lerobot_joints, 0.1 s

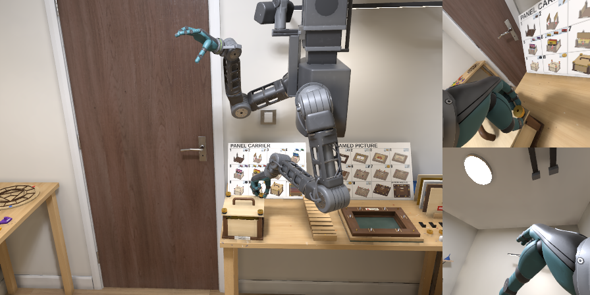R joints 61 7 -34 119 19 -56 50, 503 91 834, 53 77 -34, 48 6 88, 96, tips 15 -12 123, 21 106 124, 4 106 125, -13 107 122. L joints -14 19 -59 119 -21 -63 32, 228 -51 144, 0 -1 -100, -84 54 0, 24, tips 12 -27 124, 24 -67 125, 6 -66 124, -10 -42 58. Torso joints 652. Base. Camera 210 1599 992, 11 -93 -35, -99 -11 -3
{"right_j1.pos": 61.3, "right_j2.pos": 6.9, "right_j3.pos": -33.8, "right_j4.pos": 118.9, "right_j5.pos": 19.5, "right_j6.pos": -56.4, "right_j7.pos": 50.1, "right_grip.pos": 100, "right_thumb_x.pos": 15.0, "right_thumb_y.pos": -12.1, "right_thumb_z.pos": 123.1, "right_index_x.pos": 21.1, "right_index_y.pos": 105.7, "right_index_z.pos": 124.2, "right_middle_x.pos": 4.0, "right_middle_y.pos": 106.3, "right_middle_z.pos": 125.3, "right_ring_x.pos": -12.5, "right_ring_y.pos": 106.7, "right_ring_z.pos": 121.6, "left_j1.pos": -14.1, "left_j2.pos": 19.1, "left_j3.pos": -59.4, "left_j4.pos": 118.9, "left_j5.pos": -21.0, "left_j6.pos": -62.7, "left_j7.pos": 31.9, "left_grip.pos": 25, "left_thumb_x.pos": 12.1, "left_thumb_y.pos": -27.4, "left_thumb_z.pos": 123.9, "left_index_x.pos": 23.6, "left_index_y.pos": -67.4, "left_index_z.pos": 125.2, "left_middle_x.pos": 5.9, "left_middle_y.pos": -65.5, "left_middle_z.pos": 124.4, "left_ring_x.pos": -9.7, "left_ring_y.pos": -42.0, "left_ring_z.pos": 57.9, "t1.pos": 652.0, "forward.pos": 0.0, "left.pos": 0.0, "turn_left.pos": 0.0}

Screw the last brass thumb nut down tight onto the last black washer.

{"right_j1.pos": 61.2, "right_j2.pos": 6.9, "right_j3.pos": -33.8, "right_j4.pos": 118.9, "right_j5.pos": 19.4, "right_j6.pos": -56.4, "right_j7.pos": 50.1, "right_grip.pos": 100, "right_thumb_x.pos": 14.9, "right_thumb_y.pos": -12.0, "right_thumb_z.pos": 123.1, "right_index_x.pos": 21.1, "right_index_y.pos": 105.6, "right_index_z.pos": 124.3, "right_middle_x.pos": 3.9, "right_middle_y.pos": 106.3, "right_middle_z.pos": 125.3, "right_ring_x.pos": -12.6, "right_ring_y.pos": 106.7, "right_ring_z.pos": 121.6, "left_j1.pos": -22.9, "left_j2.pos": 8.5, "left_j3.pos": -57.2, "left_j4.pos": 114.4, "left_j5.pos": -43.6, "left_j6.pos": -70.1, "left_j7.pos": 52.5, "left_grip.pos": 17, "left_thumb_x.pos": 14.5, "left_thumb_y.pos": -31.2, "left_thumb_z.pos": 123.8, "left_index_x.pos": 23.6, "left_index_y.pos": -62.8, "left_index_z.pos": 125.3, "left_middle_x.pos": 5.8, "left_middle_y.pos": -62.4, "left_middle_z.pos": 125.1, "left_ring_x.pos": -9.8, "left_ring_y.pos": -39.8, "left_ring_z.pos": 66.3, "t1.pos": 652.1, "forward.pos": -0.1, "left.pos": 0.0, "turn_left.pos": 0.0}
